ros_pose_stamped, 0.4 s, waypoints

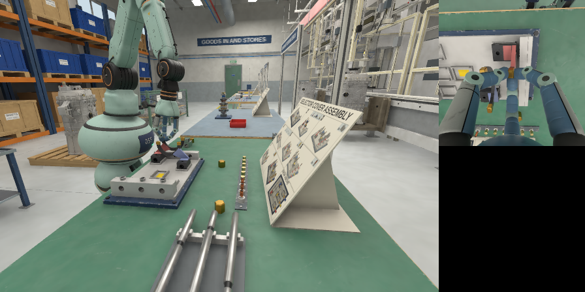R 251 -184 919, -18 -3 -98, 51 85 -12, 2, tips 0 -11 146, 8 5 145, -5 3 144. Base. Camera 572 -918 1120, -14 95 -29, 99 14 -2
pose: {position: {x: 0.2511, y: -0.1845, z: 0.9188}, orientation: {x: -0.270, y: -0.959, z: 0.039, w: 0.081}}
gripper: {position: 0.0018}
thumb: {thumb_x: 0.0000, thumb_y: -0.0115, thumb_z: 0.1457}
index: {index_x: 0.0080, index_y: 0.0052, index_z: 0.1448}
middle: {middle_x: -0.0046, middle_y: 0.0033, middle_z: 0.1439}
base: {forward: 0.0000, left: 0.0000, turn_left: 0.000}

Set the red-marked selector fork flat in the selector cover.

pose: {position: {x: 0.2508, y: -0.1817, z: 0.9170}, orientation: {x: -0.271, y: -0.957, z: 0.051, w: 0.086}}
gripper: {position: 0.0066}
thumb: {thumb_x: 0.0020, thumb_y: 0.0082, thumb_z: 0.1340}
index: {index_x: -0.0148, index_y: -0.0156, index_z: 0.1221}
middle: {middle_x: 0.0016, middle_y: 0.0002, middle_z: 0.1408}
